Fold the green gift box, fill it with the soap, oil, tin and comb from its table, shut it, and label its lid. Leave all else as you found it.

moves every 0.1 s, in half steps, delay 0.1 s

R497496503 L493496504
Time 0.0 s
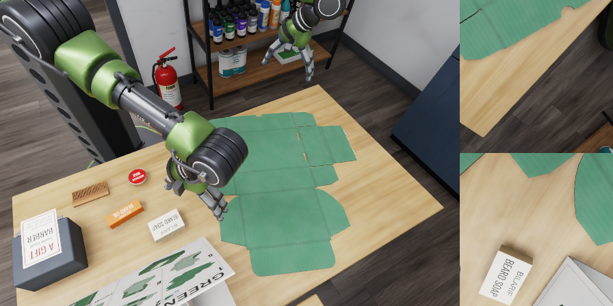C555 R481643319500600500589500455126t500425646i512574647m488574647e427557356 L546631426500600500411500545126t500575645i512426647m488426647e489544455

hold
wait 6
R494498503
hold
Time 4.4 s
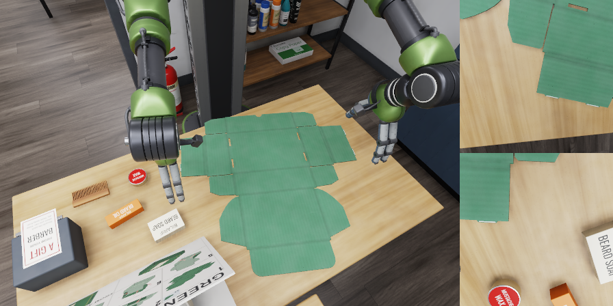C555 R465643338500600500524500403126t500425646i512574647m488574647e457557401 L588631358500600500476500597126t500575645i512426647m488426647e572543421

B509529473
L494494506 B506522479
B504515486
B502508493
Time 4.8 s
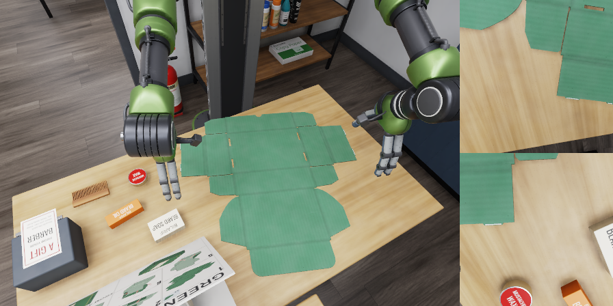C555 R465643340500600500516500401126t500425646i512574647m488574647e461557404 L588631351500600500484499599126t500575645i512426647m488426647e578543414

hold
hold
hold
hold
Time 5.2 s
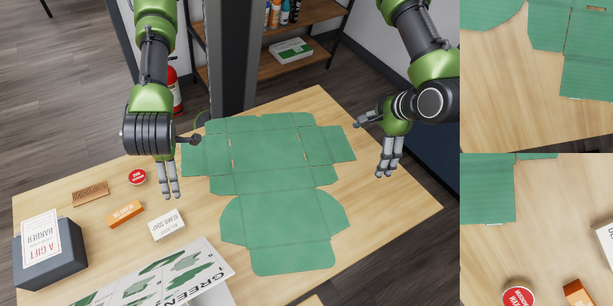C555 R464643340500600500516500401126t500425646i512574647m488574647e462557405 L588631350500600500484500599126t500575645i512426647m488426647e579543413

hold
hold
R535504499487498504500t500507500i500493500m500493500 L492506486483484494500t500492500i500508500m500508500
R571512495476496507500t500512500i500488500m500488500 L480514466468466487500t500488500i500512500m500512500
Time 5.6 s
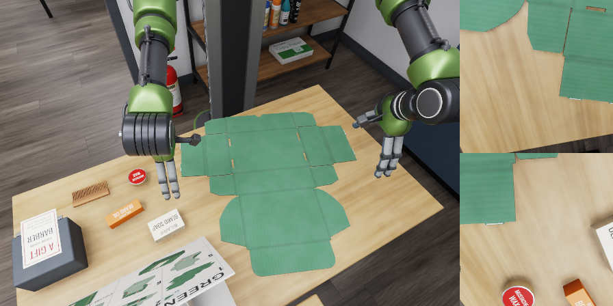C555 R464643340500600500516500401126t500425646i512574647m488574647e462557405 L588631350500600500484500599126t500575645i512426647m488426647e579543413

R612520502465494510500i500489500m500489500 L463518466462446484500t500488500i500512500m500512500
R636518512459494510500t500511499i500490499m500490499 L453514479465434484500t500489500i500511500m500511500
R647512534459494510500t500511500i500489500m500489500 L442510501473424490500t500489500i500511500m500511500
R645504553460496508500t500511500i500489500m500489500 L433504521480420497500t500489500i500511500m500511500
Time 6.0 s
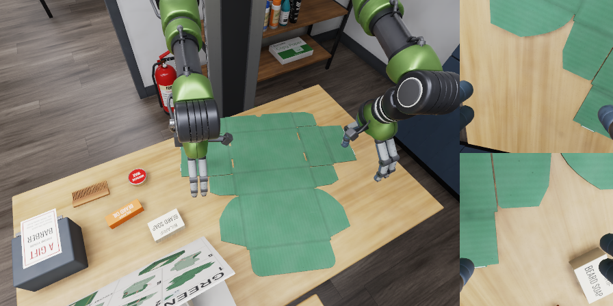C555 R484646340494598479520481404103t500439646i512559647m488559647e470566415 L582634344513597482455522586103t500561646i512441647m488441647e575557422

R638496574465496504500t500512500i500488500m500488500 L426498534484418504500t500489500i500511500m500511500
R628488590467498501500t500511498i500489498m500489498 L423492542487418510500t500489498i500511498m500511498
R617480604469498500500t500507500i500495500m500495500 L416486549489418517500t500494500i500505500m500505500
R604472613469498497500t500502500 L411480558491420523500t500499500
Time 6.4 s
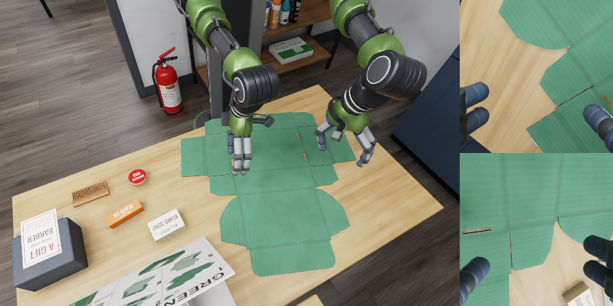C555 R508645352492591459522462410076t500453645i512546646m488546646e477578434 L570634349520596481419528552076t500547645i512454646m488454646e570570435

R593466622470498493500t500502499i500498499m500498499 L405472569496422527500t500498499i500502499m500502499
R583458629473498490500i500497499m500497499 L401466576501426533500
R569452635473500487500 L406466576503434534500
R559444639475500483500 L419470569504444533500
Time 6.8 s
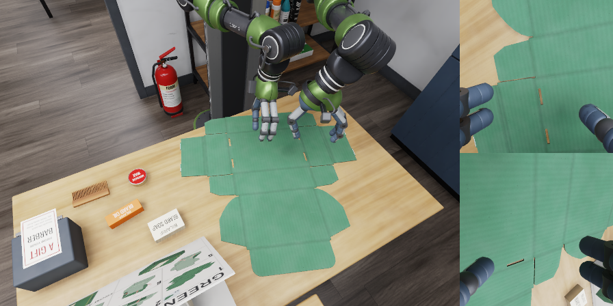C555 R524639372495582443521446419071t500456644i512543645m488543645e476586454 L553629360512598486401513509071t500545644i512457645m488457645e566580451

R545438642476500482500 L446478548504462521500
R533432642479500479500
R524434632482500479500 L490496507
R518442615483500480500
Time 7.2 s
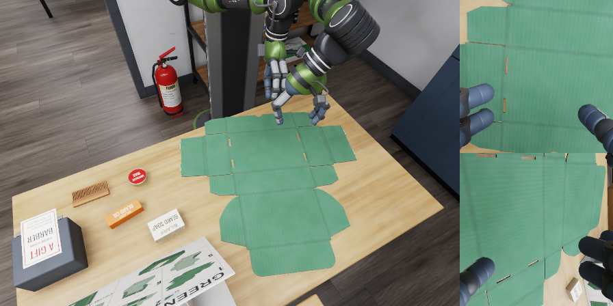C555 R532628397503573432514432428070t500456644i512543645m488543645e466589470 L544626368503599490401502488070t500544644i512457645m488457645e565584461

R511462576489500486500
R504480538
R501494513
hold
